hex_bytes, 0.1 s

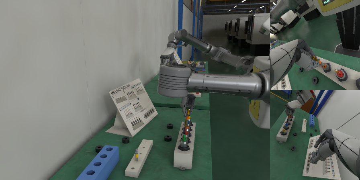R 213 271 1548, 0 100 0, -65 0 -76, 8, tips 17 34 123, 18 68 124, 7 47 80, -11 43 71. L 259 430 1147, 0 100 0, -82 0 -57, 1, tips 17 -38 134, 17 -62 135, 7 -49 68, -11 -47 60. Base. Camera 627, -1 25 97, 100 2 0

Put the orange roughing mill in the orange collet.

800800800800800800EC68008008008008008008008008008008008007F980281D8137FB800FFF800800800800800800800800800800800800800800800
